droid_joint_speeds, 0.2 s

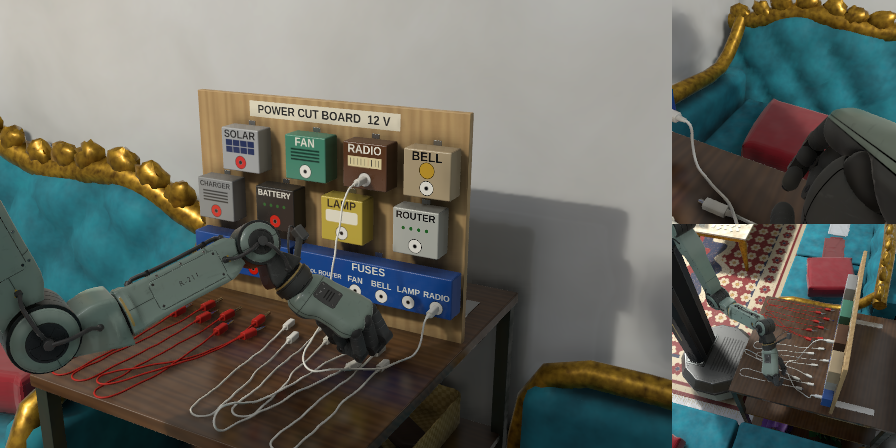R joints 26 12 94 -26 -70 73, 606 -329 72, 41 -2 -91, 1 -100 3, 5, tips 22 39 128, 24 74 130, 8 52 89, -13 48 80. Torso joints 645. Base. Camera -471 -949 694, 81 50 -31, 52 -85 -1

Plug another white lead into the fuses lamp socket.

[-0.16, 0.42, -0.80, -0.19, 0.14, 0.19, 0.96, 0.000, 0.000, 0.000, 0.000, 0.000, 0.000, 0.000, 0.000, 0.000, 0.000, 0.000, 0.000, 0.000, 0.000, 0.000, 0.00]
